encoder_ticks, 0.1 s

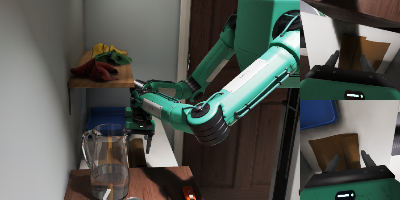R joints 28 18 -42 95 29 -100 -48, 554 -123 53, 8 0 -100, -100 0 -8, 72. L joints 53 17 -79 87 50 -85 -21, 557 10 53, 9 0 -100, 100 1 9, 70. Torso joints 727. Base. Camera 640 1175 618, -10 -95 -30, -99 10 2
2362,2258,1565,3133,2375,912,1508,72,2647,2237,1146,3038,2614,1081,1806,70,727,0,0,2048

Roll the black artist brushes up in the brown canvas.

2364,2254,1566,3116,2384,909,1502,72,2644,2232,1149,3021,2627,1081,1794,70,727,0,0,2048
